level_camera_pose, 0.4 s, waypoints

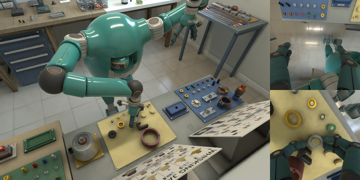R 3 702 456, 0 100 0, 20 0 98, 39, tips 0 -29 129, 12 28 131, -12 27 131. L 273 435 803, 0 100 0, -89 0 -46, 126, tips 0 75 145, 12 -74 147, -12 -74 147. Base. Camera 709, 1 72 69, 100 -1 0
R501676364500600500520500598039t500500500i500500500m500500500 L568609451500600500411500454126t500500500i500500500m500500500 B500500500

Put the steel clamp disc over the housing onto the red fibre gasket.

R501676364500600500521500598029t500505501i500495500m500495500
